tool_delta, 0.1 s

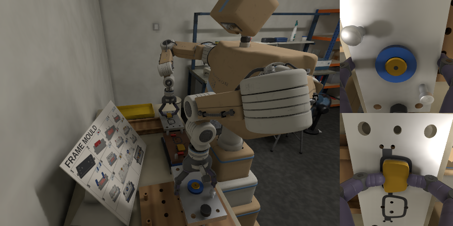R -5 566 1024, 0 100 0, 98 0 21, 27, tips 0 -23 130, 0 21 130. L 84 511 422, 0 100 0, -98 0 -21, 113, tips 0 65 147, 0 -65 147. Base. Camera 605, 0 47 88, 100 0 0

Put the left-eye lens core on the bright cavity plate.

R500500501500500500485t500523484i500465473 L500500496500500500485t500450497i500575484 B500500500
